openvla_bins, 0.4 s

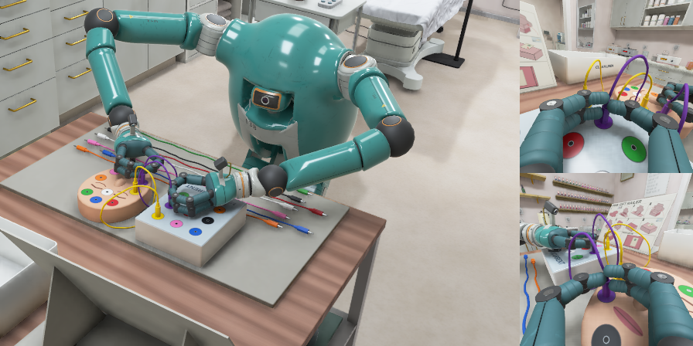R -270 -2 1518, 36 58 -73, -92 7 -39, 0, tips 0 -9 130, 12 5 130, -12 10 132. L -199 48 1424, -97 13 -22, -25 -60 76, 0, tips 0 9 129, 12 -4 130, -12 -12 131. Base. Camera 912, 9 -84 -53

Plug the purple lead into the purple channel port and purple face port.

129 114 117 114 130 124 0 128 128 128 128 128 128 128 128 128 130 115 118 125 121 138 0 128 128 128 128 128 128 128 128 128 128 128 128
